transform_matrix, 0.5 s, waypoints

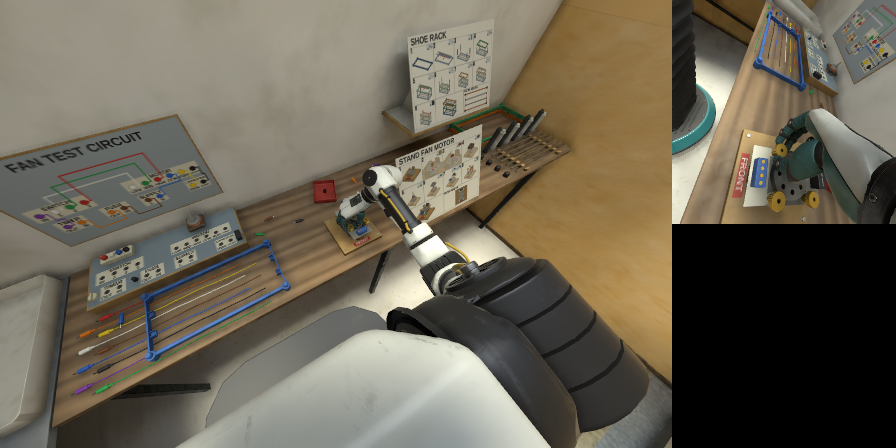R 423 -304 894, -1 -1 -100, 32 95 -2, 14, tips 15 33 124, 24 63 125, 6 62 124, -10 40 66, -21 39 59. Base. Head -29 55. Camera 54 -38 1553, 50 -28 -82, -49 -87 0
matrix: -0.946 0.325 -0.013 0.423 0.325 0.946 -0.015 -0.304 0.008 -0.018 -1.000 0.894; gripper: 0.014; thumb: 0.015 0.033 0.124; index: 0.024 0.063 0.125; middle: 0.006 0.062 0.124; ring: -0.010 0.040 0.066; little: -0.021 0.039 0.059
base: 0.000 0.000 0.000
head: -0.507 0.958

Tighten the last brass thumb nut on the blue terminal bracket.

matrix: -0.145 0.989 -0.010 0.422 0.989 0.145 -0.002 -0.302 -0.001 -0.010 -1.000 0.896; gripper: 0.000; thumb: 0.019 0.062 0.111; index: 0.021 0.047 0.119; middle: 0.005 0.047 0.118; ring: -0.010 0.040 0.060; little: -0.020 0.040 0.054
